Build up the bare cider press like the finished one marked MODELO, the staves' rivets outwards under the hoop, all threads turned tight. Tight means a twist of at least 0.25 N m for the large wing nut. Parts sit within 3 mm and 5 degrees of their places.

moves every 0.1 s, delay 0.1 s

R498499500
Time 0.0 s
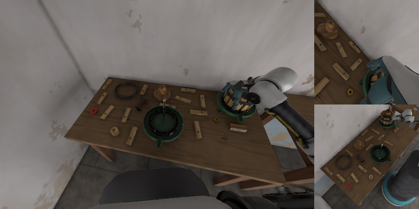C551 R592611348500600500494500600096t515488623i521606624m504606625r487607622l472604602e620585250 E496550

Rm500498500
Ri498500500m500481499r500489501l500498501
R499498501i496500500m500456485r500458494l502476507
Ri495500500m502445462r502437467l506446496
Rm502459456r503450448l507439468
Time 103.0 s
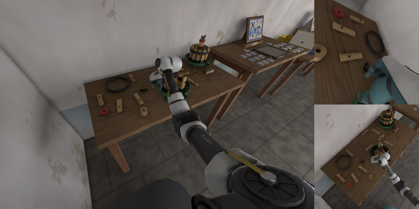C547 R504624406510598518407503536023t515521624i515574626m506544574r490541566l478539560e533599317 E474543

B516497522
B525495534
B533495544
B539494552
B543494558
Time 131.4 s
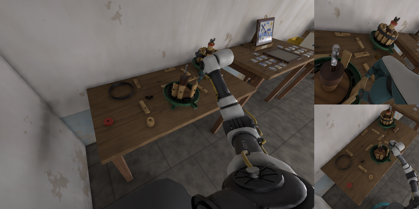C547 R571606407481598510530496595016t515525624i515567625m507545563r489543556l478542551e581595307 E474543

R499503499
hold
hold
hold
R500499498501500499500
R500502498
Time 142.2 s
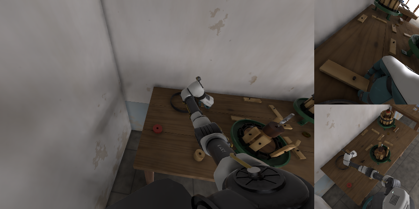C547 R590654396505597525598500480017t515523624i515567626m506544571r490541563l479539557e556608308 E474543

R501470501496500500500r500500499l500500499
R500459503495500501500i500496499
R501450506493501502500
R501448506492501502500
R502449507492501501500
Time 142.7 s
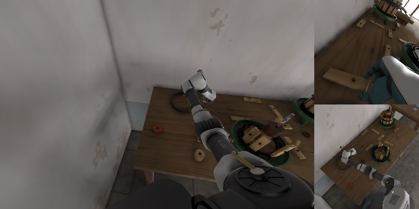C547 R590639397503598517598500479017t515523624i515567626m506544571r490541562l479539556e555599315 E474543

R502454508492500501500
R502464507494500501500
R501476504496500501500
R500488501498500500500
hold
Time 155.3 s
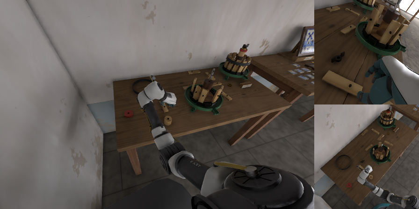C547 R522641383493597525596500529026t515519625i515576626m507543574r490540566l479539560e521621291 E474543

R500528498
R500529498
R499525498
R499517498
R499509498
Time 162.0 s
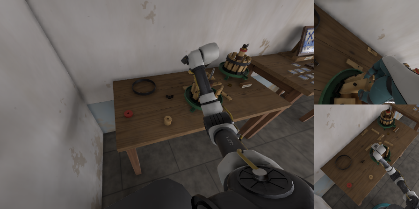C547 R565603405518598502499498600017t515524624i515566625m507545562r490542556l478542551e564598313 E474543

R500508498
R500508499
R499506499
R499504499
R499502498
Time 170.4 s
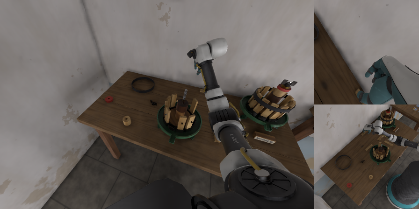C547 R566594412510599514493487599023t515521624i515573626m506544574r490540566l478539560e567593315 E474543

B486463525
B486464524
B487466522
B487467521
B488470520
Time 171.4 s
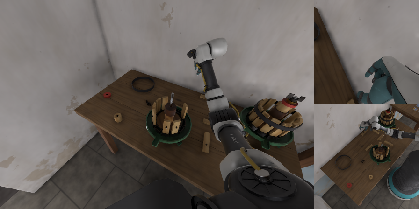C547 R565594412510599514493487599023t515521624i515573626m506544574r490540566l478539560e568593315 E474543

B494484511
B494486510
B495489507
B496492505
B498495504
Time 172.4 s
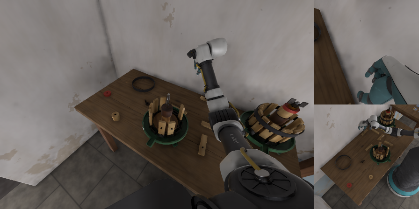C547 R566594412510599514493487599023t515521624i515573626m506544574r490540566l478539560e568593315 E474543

R507505498499503501500t500494500i500505500
R514515497498507502500t500482500i500517500
R526529496496512503500t500476500i500523500
R536539494495515504500t500482500
R545547492495515504500
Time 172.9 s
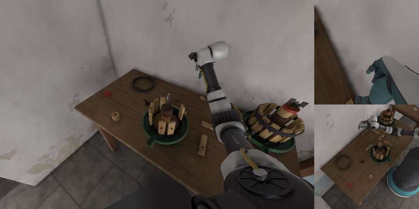C547 R570600412509599511501489599046t515505625i515589626m506544574r490540566l478539560e571594313 E474543

R549550491496513504500
R548548491497511503500
R544543493498509503500
R537536494498507502500
R530529495499506502500
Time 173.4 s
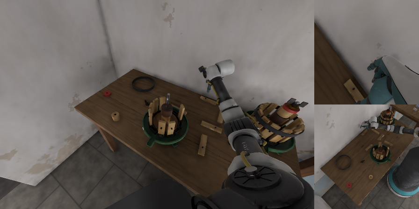C547 R594625408503600502523497597059t515496624i515597626m506544574r490540566l478539560e583596304 E474543

R524522495499505502500
R519516496499505502500
R513511497
R507506497500502501500
R503502498500501500500
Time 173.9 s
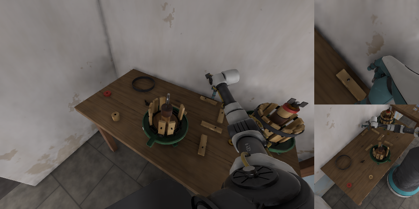C547 R604635407500600500530500595059t515496624i515597626m506544574r490540566l478539560e584596303 E474543

hold
hold
hold
R494501499
R489505500
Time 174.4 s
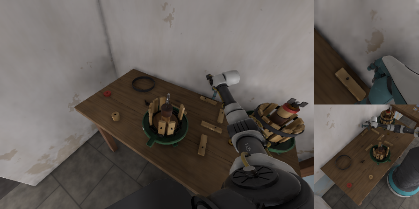C547 R604636407500600500531500595059t515496624i515597626m506544574r490540566l478539560e584596303 E474543

R481514502
R478522503
R479529502
R484529501501501500500
R491526500
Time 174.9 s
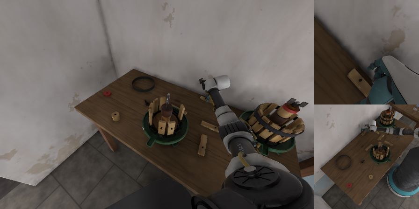C547 R595647408500600500531500595059t515496624i515597626m506544574r490540566l478539560e576601305 E474543

R496520499
R499513499500500500500
R499507498
hold
R499500498
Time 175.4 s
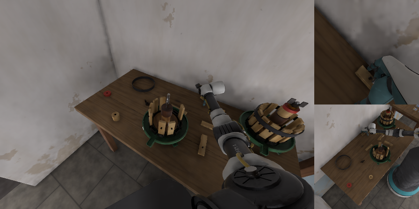C547 R594654408500600500531500595059t515496624i515597626m506544574r490540566l478539560e573603305 E474543

hold
hold
hold
R499497497t500512500i500489500
R497497495
R496498493t500511500i500490500
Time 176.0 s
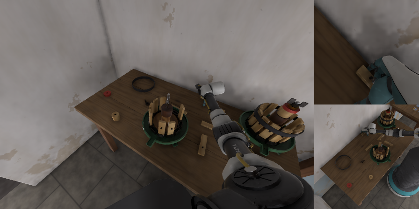C547 R594654408500600500531500595050t515502625i515591626m506544574r490540566l478539560e574603304 E474543

R495498491t500510500i500490500
R494497489t500501500i500498500
R494494489t500506500i501495500m500500498r500501498l501501498
R495489491500499500500t500502500i500496500m500499500r500501500l501500500
R498483494m500500501
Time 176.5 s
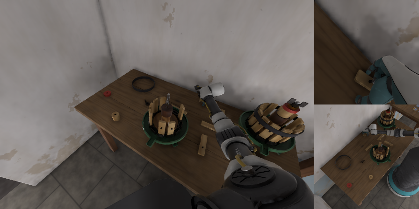C547 R592653405500600500531500595035t515513625i515581626m506544573r490540565l479539559e577606300 E474543

R504474497t500503500m500500501r500500501l500500501
R511467500500499500500t500504499i500495499
R518463503500498500500t500502500i500499500
R521464505500498500500
R518471504500498500500
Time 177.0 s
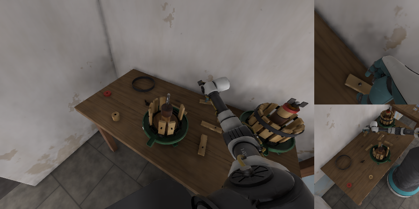C547 R596641405500600500529500596028t515517624i515576626m506543574r490541566l479539560e583600301 E474543

R513479502
R506489500
hold
R500497499
hold
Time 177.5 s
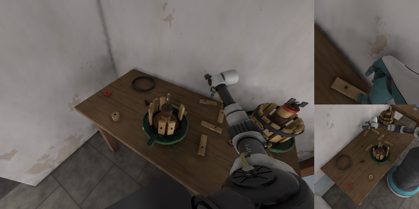C547 R601634406500600500528500596029t515516625i515577626m506543574r490541566l479539560e585597303 E474543

hold
R494501499t500501500i500499500
R487506499500499500500
R477515500
R472523501500498500500
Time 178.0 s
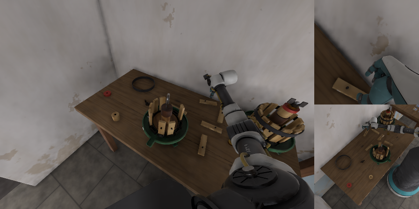C547 R598636406500600500527500596028t515517625i515577626m506543574r490541566l479539560e582599303 E474543

R473531502500498500500
R479532501500498500500
R488529500
R494523499501499500500
R498515499
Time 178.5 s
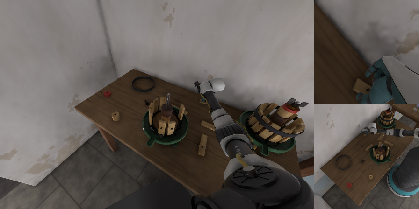C547 R589650408500600500525500597028t515517625i515577626m506543574r490541566l479539560e574604303 E474543

R499509498
R500503498500500500500
hold
hold
Rt500505500i500494500
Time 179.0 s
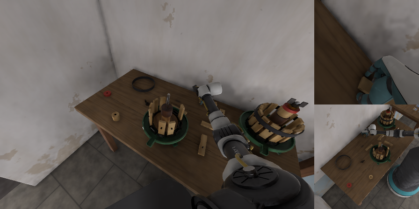C547 R588654408500600500524500597028t515517625i515577626m506543574r490541566l479539560e573605303 E474543

hold
Rt500505500i500493500
Rt500505500i500493500
Rt500505500i500493500
Rt499505500i500492500
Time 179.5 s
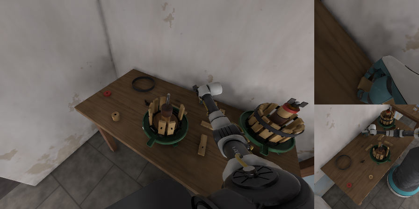C547 R589654408500600500524500597017t515524625i515569626m506543574r490541566l479539560e573605303 E474543

Rt500502499i501495499
Rt500503499i501494498m500500498r500500498l500500499
Ri501495498m500500497r500500497l500500498
Ri500496499l500500498
Rm500500498r500500498l500500498
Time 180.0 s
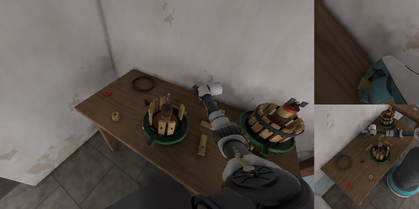C547 R589654408500600500524500597017t515523625i515567626m506544571r490541563l478539557e573605303 E474543

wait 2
R501491498
R503482498
R508466497
R513456495
R520449493
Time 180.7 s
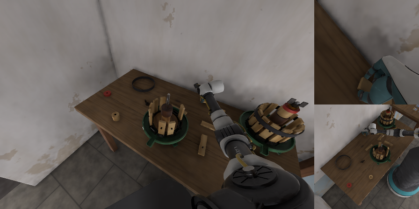C547 R590647407500600500524500597017t515523625i515567626m506544571r490541563l478539557e578602302 E474543

R524449492
R529452492
R530457491
R526467492
R519477493
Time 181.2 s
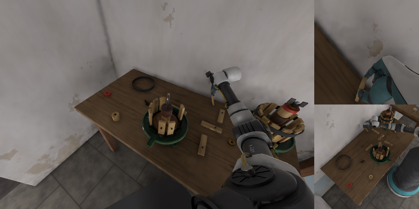C547 R603626404500600500524500597017t515523625i515567626m506544571r490541563l478539557e592591300 E474543

R509488496
hold
hold
hold
R500498498
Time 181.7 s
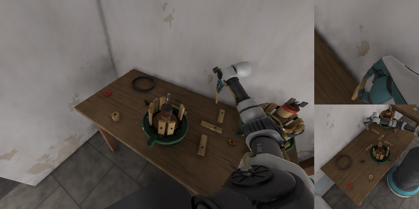C547 R606622403500600500524500597017t515523625i515567626m506544571r490541563l478539557e594589300 E474543

R498497498t502509498i501493498m500500499r500500499
R494496498t502513497i501489497m500500497r500500497l501501498
R483493498500501500500t502513497i502488497
R472490499500501501500m500500497r500500497l501501498
R459485499500502502500m500500497r500501497l500501498
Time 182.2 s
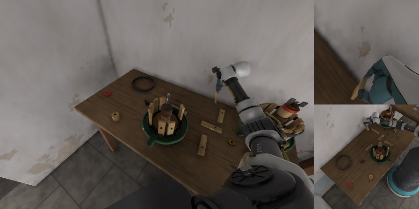C547 R603621403500600500525500597016t516524624i515567626m506544568r490541560l479540555e592590300 E474543

R450481499501502504500m500500497l500500498
R443478499501502506500
R441477500501502508500m500501498r499501498l500501498
R441478501500501510500
R444479503500500511500
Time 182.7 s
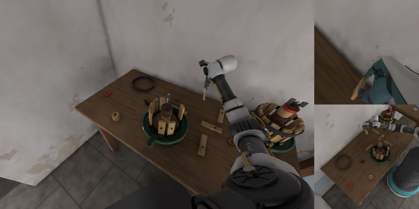C547 R578613404491600501528501596016t516525624i515567626m506544564r490542557l478541552e581596306 E474543

R453483503500499510500
R465487503500499508500
R479491501500499505500
hold
hold
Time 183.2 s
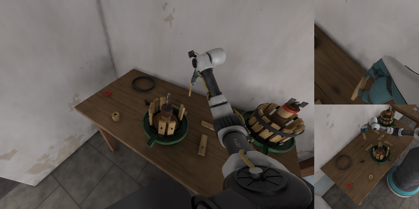C547 R560607405478598501527505596016t516525624i515567626m506545564r490542556l478542551e572597310 E474543

hold
hold
B494501500
B483503500
B469506500
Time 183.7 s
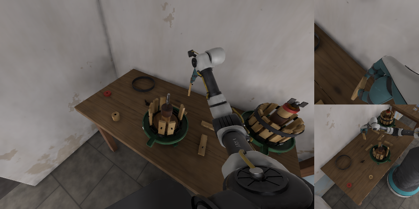C547 R560607405478598501526505596016t516525624i515567626m506545564r490542556l478542551e573597308 E474543

B457509500
B448511499
B441512499
B436512500
B434513500
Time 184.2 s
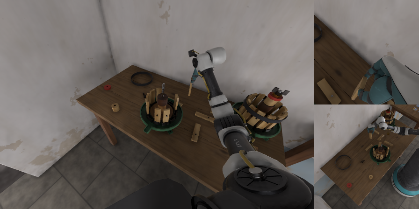C547 R561606405478598501526505596016t516525624i515567626m506545564r490542556l478542551e574597307 E474543

B435513500
B438513499
B443511500
B450510500
B461508500
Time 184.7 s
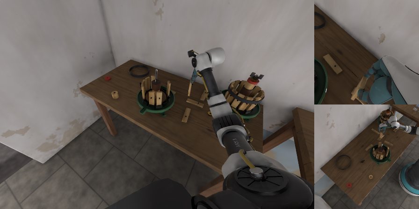C547 R560606406478598501526505596016t516525624i515567626m506545564r490542556l478542551e572597309 E474543

B473506499
B486503500
hold
hold
hold
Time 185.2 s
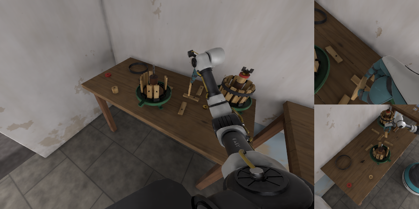C547 R560607406478598501526505596016t516525624i515567626m506545564r490542556l478542551e571597312 E474543

hold
hold
hold
hold
hold
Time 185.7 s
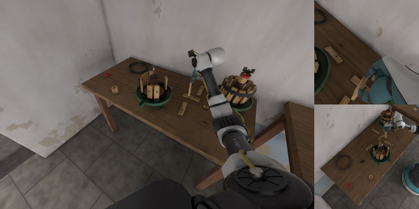C547 R560606405478598501526505596016t516525624i515567626m506545564r490542556l478542551e572597310 E474543

hold
hold
hold
R490496498501500500500
R479493498502501501500
